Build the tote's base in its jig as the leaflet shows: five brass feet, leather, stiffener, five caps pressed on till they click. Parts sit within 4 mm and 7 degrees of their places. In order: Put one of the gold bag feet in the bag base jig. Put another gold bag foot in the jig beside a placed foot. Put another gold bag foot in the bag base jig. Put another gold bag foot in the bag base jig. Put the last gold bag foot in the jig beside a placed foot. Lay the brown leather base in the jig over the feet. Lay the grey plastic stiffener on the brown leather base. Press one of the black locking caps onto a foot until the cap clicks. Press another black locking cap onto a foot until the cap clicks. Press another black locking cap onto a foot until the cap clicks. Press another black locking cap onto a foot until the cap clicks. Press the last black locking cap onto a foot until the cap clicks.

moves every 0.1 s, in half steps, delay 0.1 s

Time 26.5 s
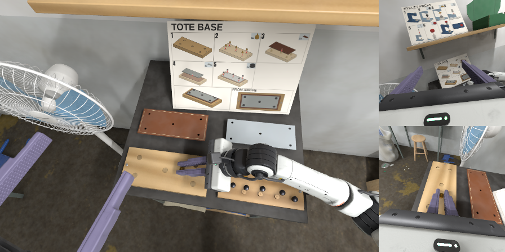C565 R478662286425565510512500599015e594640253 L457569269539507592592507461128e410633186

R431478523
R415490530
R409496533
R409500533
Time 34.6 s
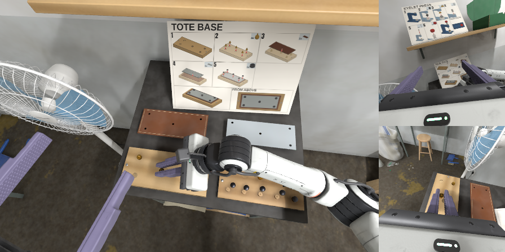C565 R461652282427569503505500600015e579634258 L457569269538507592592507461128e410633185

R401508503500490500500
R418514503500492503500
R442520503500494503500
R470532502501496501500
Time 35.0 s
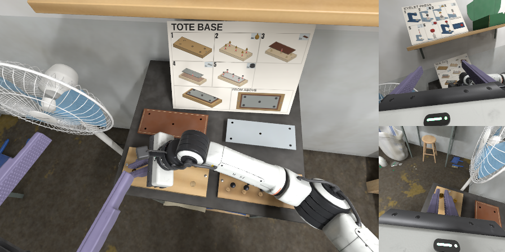C565 R441655282428569497497501600015e559628257 L457569269539507592592507461128e410633185

R489538503
R499536501
R500526500
hold
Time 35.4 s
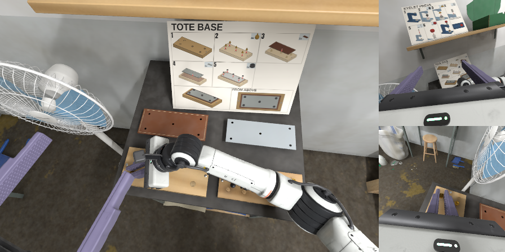C565 R439662282427569497496500600015e556629255 L457569269539507592592507461128e410633185

R501502501
R501500501
hold
hold
R500506500e497508494
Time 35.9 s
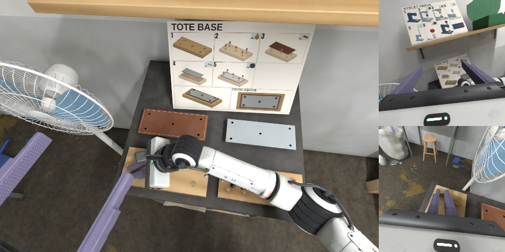C565 R439663283427569497496500600015e556630255 L457569269539507592592507461128e410633185

R500512500
R500514500
R500512500500500500512
hold
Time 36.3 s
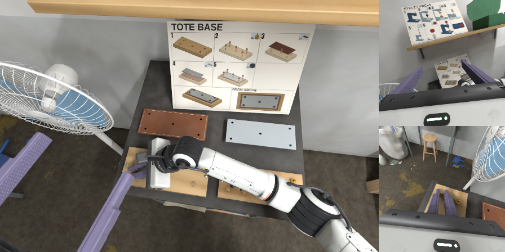C565 R439665283427569497496500600015e555631254 L457569269539507592592507461128e410633185

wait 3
R500500500
hold
hold
R500490500
R503476500500500500494
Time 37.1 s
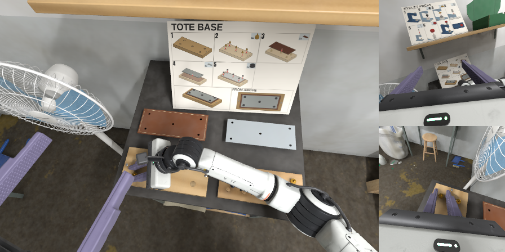C565 R439666283427569497496500600027e555631254 L457569269539507592592507461128e410633185

R511458500
R525446499
R552450500
R578464496
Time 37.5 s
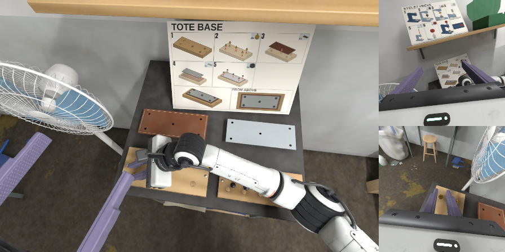C565 R441659282427569497496500600027e558629256 L457569269539507592592507461128e410633185

R595480496
R602490497
R605496497e590522494
R606496495
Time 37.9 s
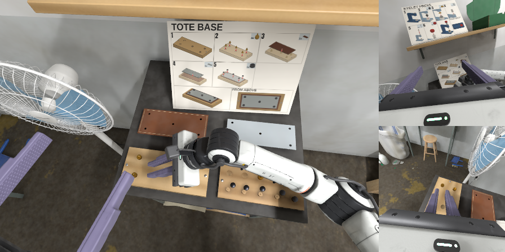C565 R461652282427568498497499600021e576632259 L457569269539507592592507461128e410633185

R606498495
R606500495499500499500
R605502497499504499500
R605502497499508499500
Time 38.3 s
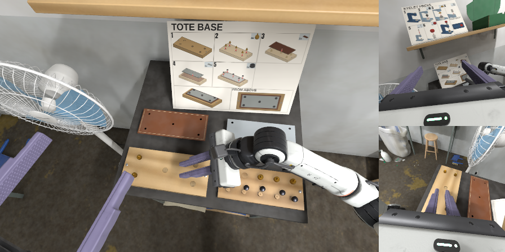C565 R484651282427568498497499600021e597635256 L457569269539507592592507461128e410633185

R605504497499512499500
R606506498497514497500
R606508498497516497500
R605508497499516499500
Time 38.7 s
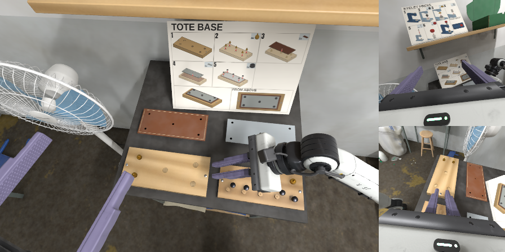C565 R507651281428569504506500600021e619633248 L457569269539507592592507461128e410633185

R603512498500514497500
R600518498500514497500
R581532499499514499500
R558546500499512499500
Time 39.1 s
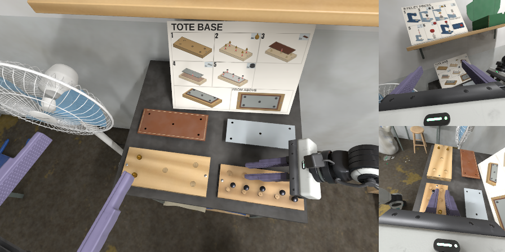C565 R530654281430570513518500598021e640624234 L457569269539507592592507461128e410633185

R533554500499508499500e522492468
R514556500500504497500
R503544500
R500528500
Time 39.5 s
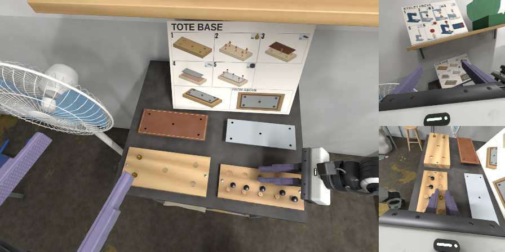C565 R538665281431571517524500597021e646621226 L457569269539507592592507461128e410633185

R500512500
hold
hold
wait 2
R500500500500502500479
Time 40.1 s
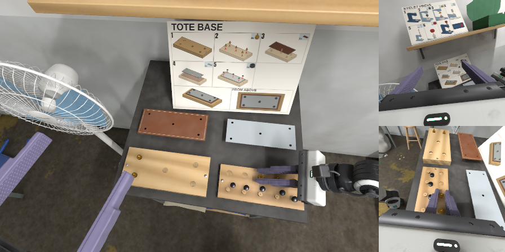C565 R539669281432571517524500597021e646622226 L457569269539507592592507461128e410633185

hold
hold
hold
hold
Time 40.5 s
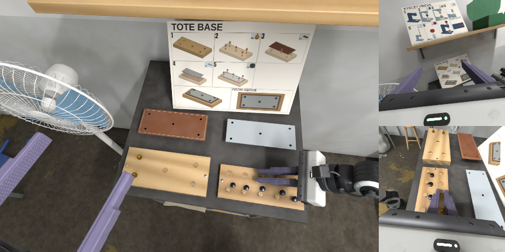C565 R538669281432571518525500597015e646622226 L457569269539507592592507461128e410633185

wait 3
R500490500
R497476500
R489456500500498500500
R476440502500496500500
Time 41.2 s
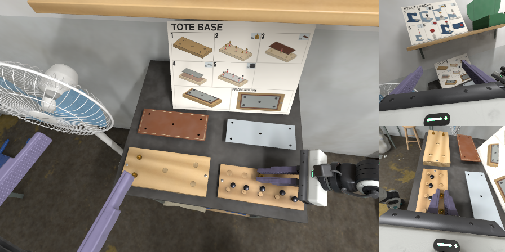C565 R538665281432571517525500597015e646621226 L457569269539507592592507461128e410633185

R449442504500494500500
R422456507500494500500
R407472509500494500500
R401486509501494501500
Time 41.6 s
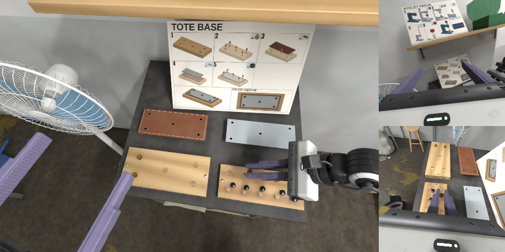C565 R525654282431571514521500598015e637627236 L457569269539507592592507461128e410633185

R398494509501494501500
R397496510501494501500
R396498509500494500500
R397500507499494501500
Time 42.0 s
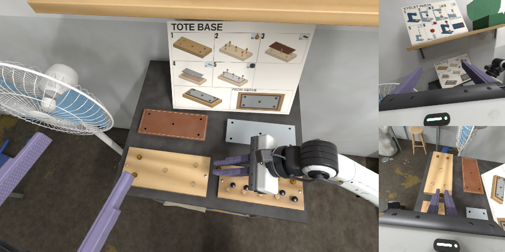C565 R502653284431571511516500599015e616634248 L457569269539507592592507461128e410633186

R398502509501494501500
R398504509501496501500
R398506509501496501500
R404508509501494501500
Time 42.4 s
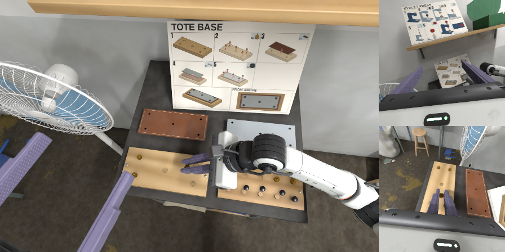C565 R480653285430571507511501599015e594635256 L457569269538507592592507461128e410633185

R421512508501494501500
R442518506500496503500
R470530505500498503500
R490540502
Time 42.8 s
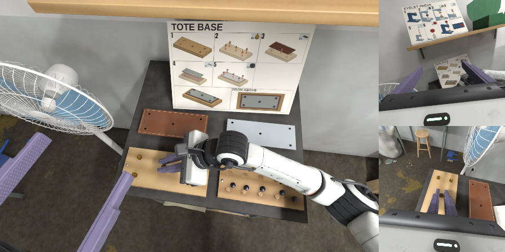C565 R464656286430571504507500600015e578634258 L457569269539507592592507461128e410633185

R499534501
R500524500500500500500
hold
R500504500
